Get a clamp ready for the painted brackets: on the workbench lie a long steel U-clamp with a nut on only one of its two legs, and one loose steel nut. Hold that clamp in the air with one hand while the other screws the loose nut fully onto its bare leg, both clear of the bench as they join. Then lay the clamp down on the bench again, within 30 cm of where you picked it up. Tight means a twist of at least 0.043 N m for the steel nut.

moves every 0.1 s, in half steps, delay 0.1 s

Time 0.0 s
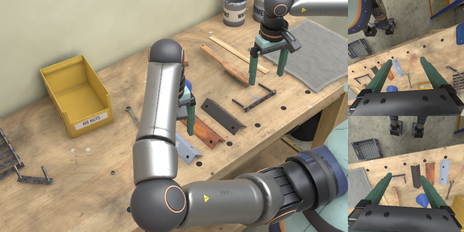C545 R556686467500600501408500462080e627634465 L490675401500600500408500461080e487633332

hold
L497500500
L492500500503498500500
L479502498506492497500
L465504495509488497500
L452506494510484496500
L444512493513482493500e486542480
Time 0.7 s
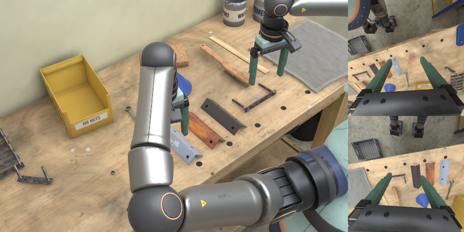C545 R556686467500600501408500462080e627634465 L486675400501600504410502456080e486637330

L435520493513480493500e483550480
L427528493513478493500e478560485
L424540496511478489500e472570494
L426552502509480489500e470574504
L431562509504480490500e470574515
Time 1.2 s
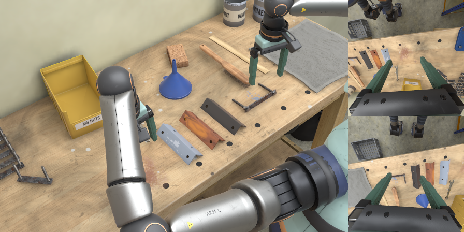C545 R556686467500600501408500462080e627634465 L466683399508598517422517440080e478656326

L437568519502484490500e470574526
L446570527499488493500e470568538
L454570536494490494500e471560550
L462566545492494497500e474552559
Re500500500 L471560550490498501500e478538566
